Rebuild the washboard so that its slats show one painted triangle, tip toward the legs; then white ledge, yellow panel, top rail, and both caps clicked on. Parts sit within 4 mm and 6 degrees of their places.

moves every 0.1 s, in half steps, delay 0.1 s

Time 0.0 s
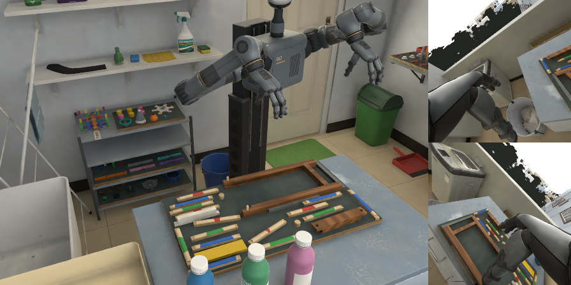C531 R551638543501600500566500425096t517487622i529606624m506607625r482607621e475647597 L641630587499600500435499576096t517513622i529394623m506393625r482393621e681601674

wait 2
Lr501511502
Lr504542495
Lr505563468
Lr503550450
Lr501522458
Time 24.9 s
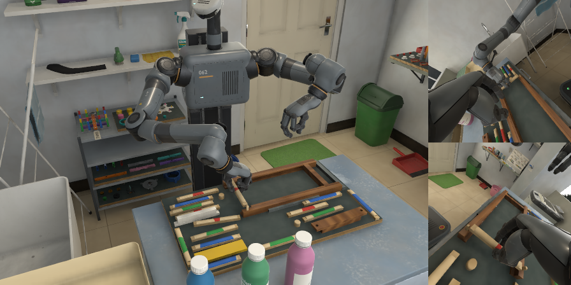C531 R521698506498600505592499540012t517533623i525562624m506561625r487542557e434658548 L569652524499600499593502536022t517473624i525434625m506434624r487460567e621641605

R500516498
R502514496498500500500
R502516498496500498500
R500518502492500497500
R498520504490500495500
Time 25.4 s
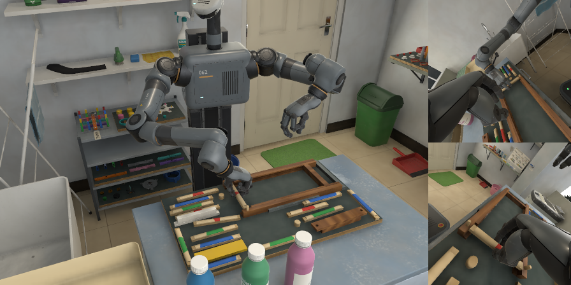C531 R522702506499600503592500540012t517533623i525562624m506561624r487542557e434660548 L569652524499600499593502536022t517473624i525434625m506434624r487460567e621641605

R496516504490500497500
R496510504492500499500
hold
hold
R500502500
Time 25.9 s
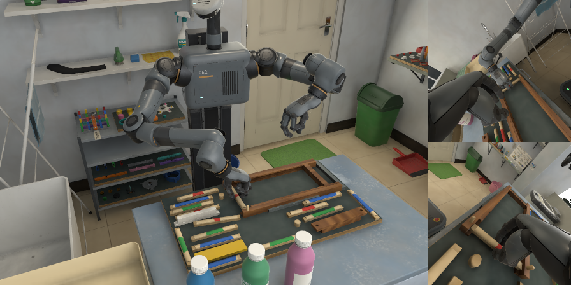C531 R521705506501600496592500540012t517532623i525562624m506561624r487542557e431662550 L569652524499600499593502536022t517473624i525434625m506434624r487460567e621641605

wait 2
R525502508t500503499i500499500m500498499e514496493
R551502518500498500500t501500500i500499500m500499500
R570500525t500501500
R578500529
R572500527
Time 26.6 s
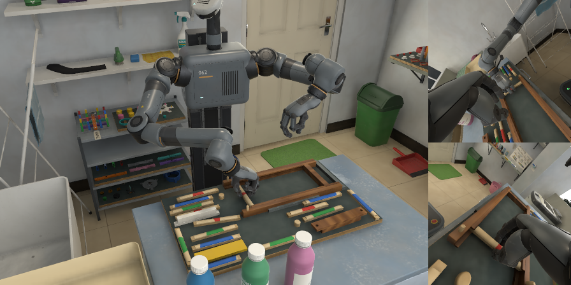C531 R530705510501600497591500541014t517531623i525562624m506561625r487542557e437662549 L568652524499600499593502535022t517473624i525434625m506434624r487460567e621641605

R554496520
R525472508500504498500
R500450496500512498500
R476452476500534498500m500501500r500500501
R461468461502556498500t501500500m500502500r500499505
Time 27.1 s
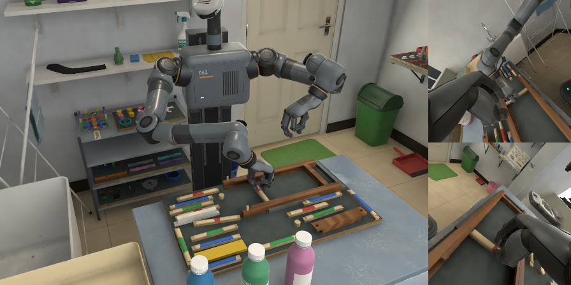C531 R542700513501600497593500537012t516532623i525561624m506560625r487542557e443661547 L569652524498600499593502536022t517473624i525434625m506434624r487460567e621641605

R455486455502568498500t500499500i500501500m500502500r500499505 L498500500
R452494451502570498500i500501501r500499506e445504516
R453500453502570498500m500501500r500499505e453506517
R453502453502572498500i500501500e463510519
R455500453502572498500r500500502e473512516
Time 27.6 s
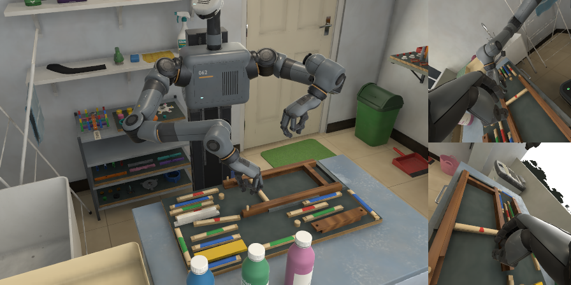C531 R530695501501600499597499477014t517532623i525562625m506562625r487540564e429662550 L568652524498600499593502536022t517473624i525434625m506434624r487460567e621641605

R455502453502570500500
R455502453500570500500
R455500453500572500500
R455502455502572502500
R457504455500568502500
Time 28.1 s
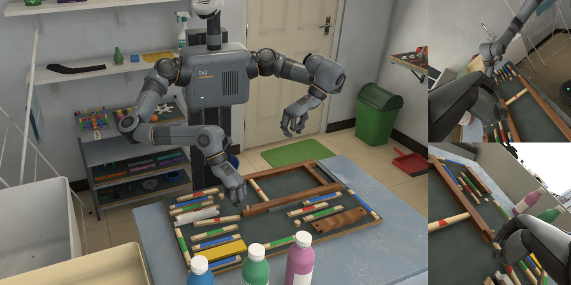C531 R517696488501600500561499421014t517532623i525563624m506563625r487540566e425665554 L569652524499600499593502536022t517473624i525434625m506434624r487460567e621641605

R463512463500554502500
R476520476500536502500
R487516489500520502500
hold
hold
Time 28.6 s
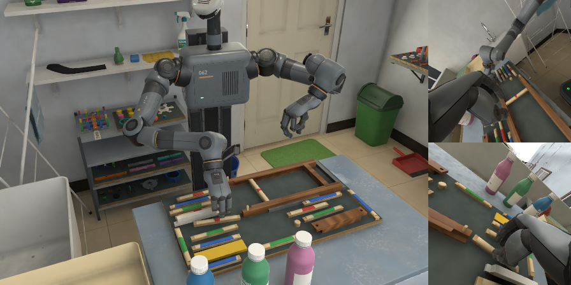C531 R509699479501600501522501402014t517532623i525563624m506563625r487540566e429668554 L569652524499600499593502536022t517473624i525434625m506434624r487460567e621641605

hold
hold
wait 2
R500516500t500496501i500504501m500503500
R500534498
R500542498i500503500m500503500
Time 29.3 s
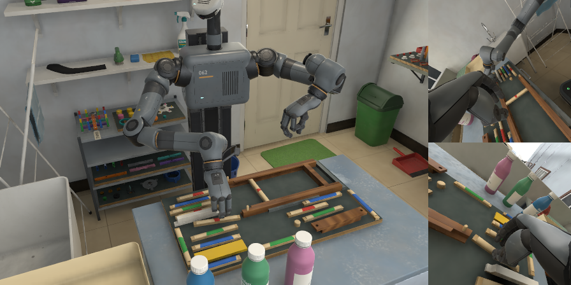C531 R509699479500600501521501402015t517532623i525563624m506563625r487540566e429668554 L569652524499600499593502536022t517473624i525434625m506434624r487460567e621641605

R500538500
R502520500500498498500
R500506500
hold
hold
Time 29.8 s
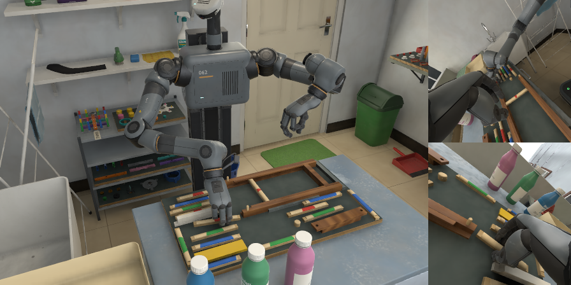C531 R509707479501600501522501403022t516528624i525566625m506566625r487540566e430670555 L568652524499600499593502536022t517473624i525434625m506434624r487460567e621641605

R500504500t501504500i500498500m500497500e498494498
R500500500t501507500i500496500m500495500
Ri500496500m500495500
Ri500495500m500495500
Rt500504499i500499500m500499500
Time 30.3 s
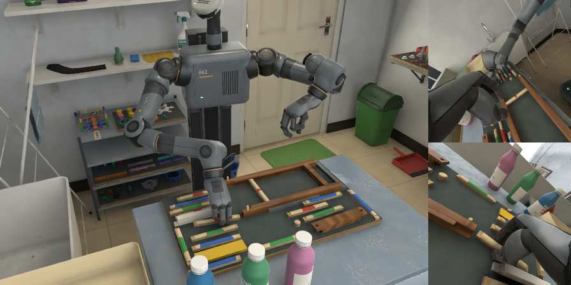C531 R509707479501600501522501403015t517531624i525563625m506562625r487540566e429670555 L568652524499600499593502536022t517473624i525434625m506434624r487460567e621641605

Rt501508497i500499499m500498498r500500499
Rt501510497i500498499m500497498r500500497
R500496500
R500470500i500496499m500495498r500500497
R500444502500496500500r500500497
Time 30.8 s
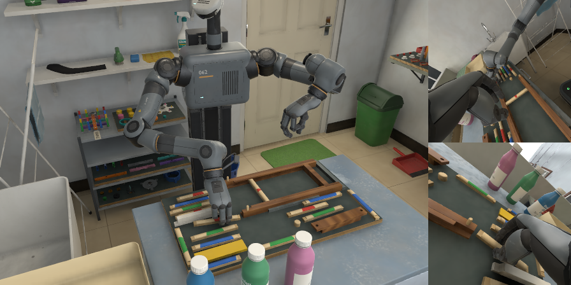C531 R509707479501600501522501403012t517534623i525563624m506562624r487540564e429669555 L569652524499600499593502536022t517473624i525434625m506434624r487460567e621641605

R507440518502474500500
R512450533502450502500r500500497
R513470541504436500500
R513490543504430500500r500501497
R515500543504428500500
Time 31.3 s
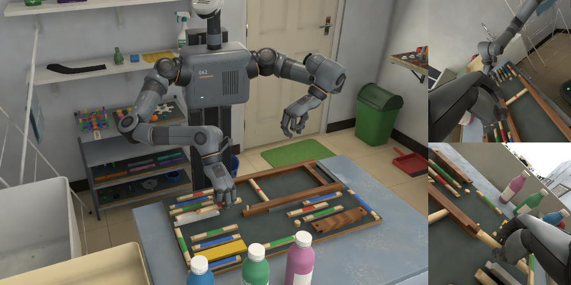C531 R511694485500600503552502415012t517534623i525563624m506562624r487541560e424664554 L569652524498600499593502536022t517473624i525434625m506434624r487460567e621641605

R517500543506428498500
R517498545506428498500t500507498r500501499
R515498545506426498500
R515500545506426498500
R517500547506426498500
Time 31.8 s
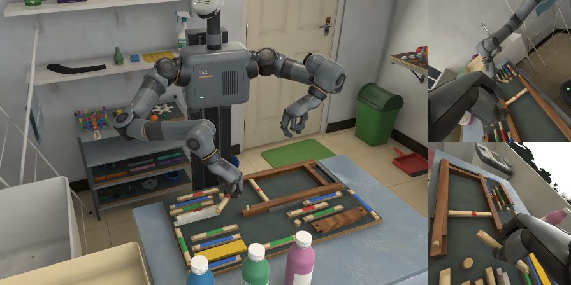C531 R515693498498600505594503467012t517534623i525563624m506562624r487542557e421660553 L569652524499600499593502536022t517473624i525434625m506434624r487460567e621641605

R517500547506426498500
R515502543506430498500
R513512535506444498500
R510520525506462498500
R505514514504480500500
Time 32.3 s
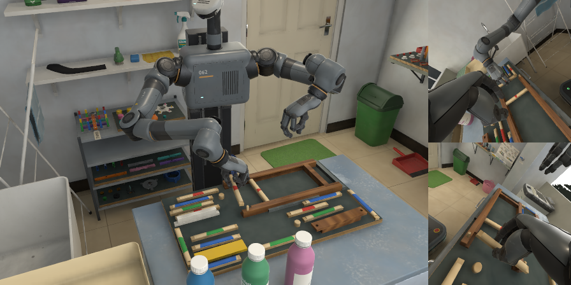C531 R519694509497600507595500531012t516534623i525562624m506562624r487542557e429659549 L569652524499600499593502536022t517473624i525434625m506434624r487460567e621641605

hold
hold
hold
hold
R498512500
R498524498498498500500
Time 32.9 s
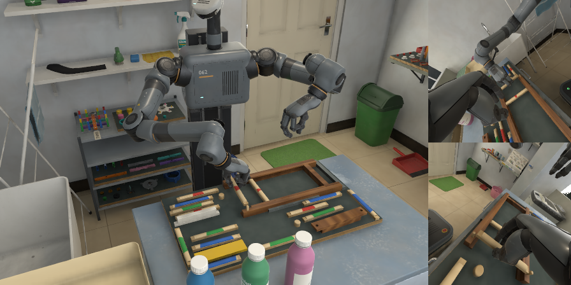C531 R520696511497600508592500539012t516534623i525562624m506562624r487542557e431660549 L569652524499600499593502536022t517473624i525434625m506434624r487460567e621641605

R500522496
R502516494
R500516498496500498500
R498518502492500497500
R498520504490500495500
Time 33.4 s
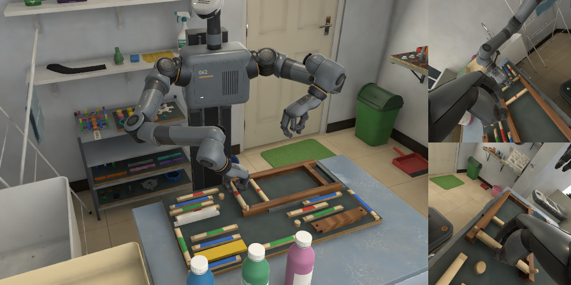C531 R520702510497600507592500540012t517534623i525563624m506562624r487542557e432662550 L569652524499600499593502536022t517473624i525434625m506434624r487460567e621641605

R498518506490500495500
R498510504
hold
R498504500500500500500
hold
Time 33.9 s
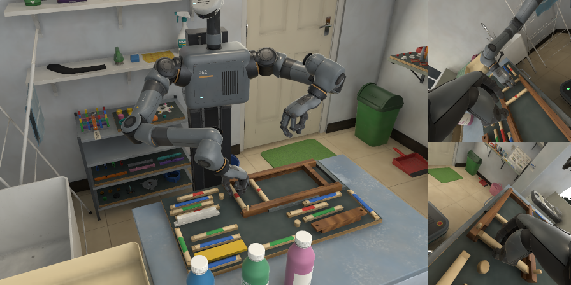C531 R520705511501600500592499540012t516533623i525562624m506561624r487542557e429664552 L569652524499600499593502536022t517473624i525434625m506434624r487460567e621641605

hold
R511504485t501504499i500498499m500498499
R524504476t500499500i500499500m500499500
R543502487i500501500m500501500
R556500504
R551500514 L502500502
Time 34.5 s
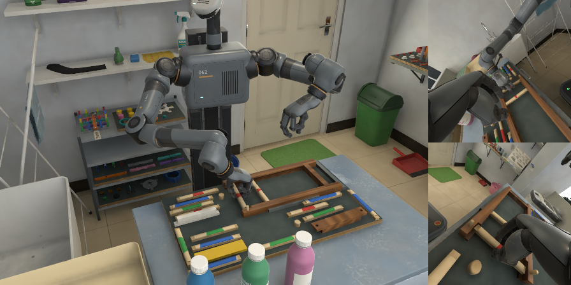C531 R525705508501600500592499540014t517531624i525563624m506561624r487542557e434663550 L568652524499600499593502536022t517473624i525434625m506434624r487460567e621641605

R537494515m500499500
R519470509t499503499m500499500 L498498500
R502444500i500498499 L494502496500498500500
R479428493t500501500i500498500r500500501e481468487 L477510488500488500500
R455428491t500499500m500501500r500499505 L456520479500476500500
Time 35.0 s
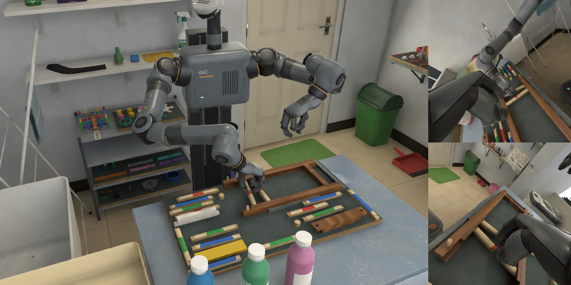C531 R533701511501600500592500540014t516532623i525564624m506561624r487542557e439662548 L569652524499600499593502536022t517473624i525434625m506434624r487460567e621641605

R425452487r500498506 L436530468500466500500
R401484483r500498506 L419536460500458500500
R390500480r500499505 L413540456500454500500
R390502480502500500500 L413540456498454500500
R390502482 L413542458498454500500
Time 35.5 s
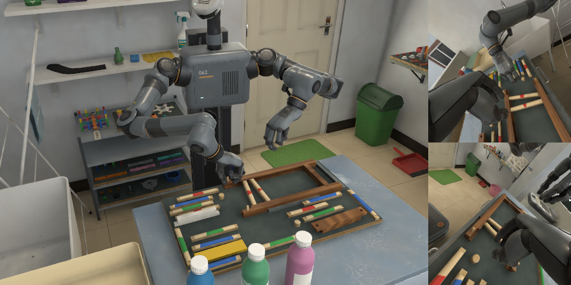C531 R512689506501600499592500540014t516532623i525562624m506562624r487540565e424657550 L551661514499600500576501565022t517473624i525434625m506434624r487460567e617645598

R392500482 L413540458498454500500
R392500482502502502500 L415540458498454500500
R392500482 L415542456498452500500
R392502482e456480525 L415542456498452500500
R392502482e460478525 L413542456498454500500
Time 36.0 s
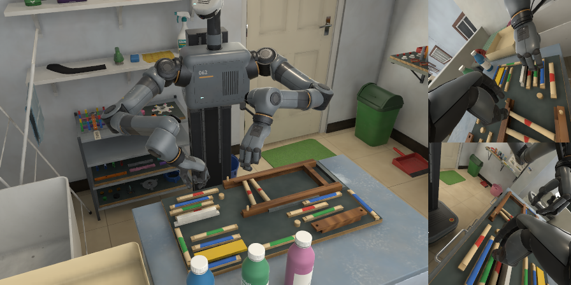C531 R482689501501600500592499539014t516532623i525562624m506562624r487540566e409655558 L528672502499600501541500591022t517473624i525434625m506434624r487460567e602650584

R392500482 L413542458498454498500
R392500482 L413540458498452498500
R390500482 L415540458498452500500
R395500483 L415542456498454500500
R415500486500502502500 L415542456500454498500
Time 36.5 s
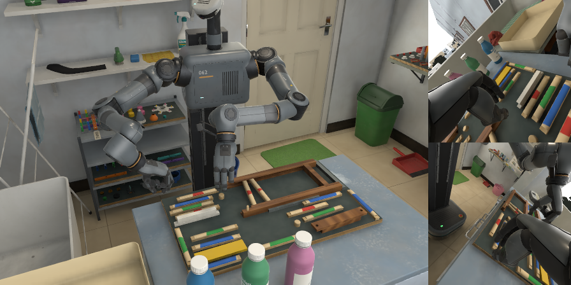C531 R452689495501600500592499539014t516532623i525562624m506562624r487540566e400650564 L504683490500600501498499600022t517473624i525434625m506434624r487460567e575652571

R439500490 L419542460500456498500e361476492
R468500494 L440542472498466500500e392474500
L465536482496478500500e428480505
L489520493
R506498502 L502506498498496500500
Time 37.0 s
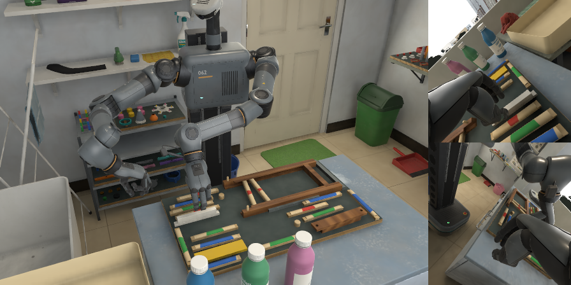C531 R438689493501600500593499538014t516532623i525562624m506562624r487540566e398648565 L486695481500600501465499594022t517473624i525434625m506434624r487460567e544647568

hold
hold
L496500500
R498500500
hold
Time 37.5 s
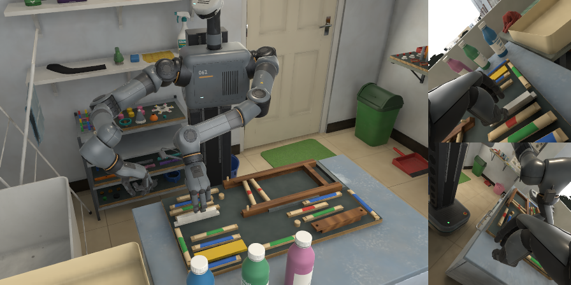C531 R438689493500600500593500538014t516532623i525562624m506562624r487540566e398648565 L486696481500600501463500593022t517473624i525434625m506434624r487460567e542647569

hold
hold
hold
Rt501504500i500496500m500496500 L500516502500502500500e506498498
L502532504e508500497
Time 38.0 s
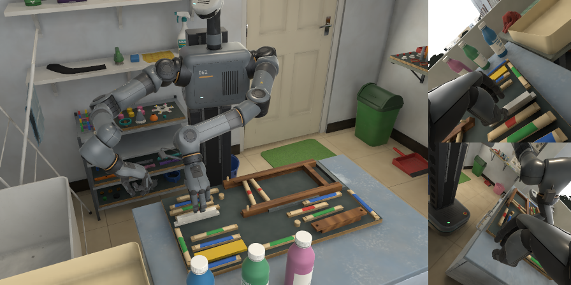C531 R438689493500600500593500538014t516532623i525562624m506562624r487540566e398648565 L486696481500600500463500593022t517473624i525434625m506434624r487460567e542647569

Rt500504500i500496500m500496500 L502536502e504500500
Rt500502500i500499500m500499500 L500532502e500496500
Rt501506498i500497499m500498499r500501498 L500518500e500496500
Rt500499500i500499500m500501500r500500501 Le504498500
Rt500502500i500498500m500499500r500500499
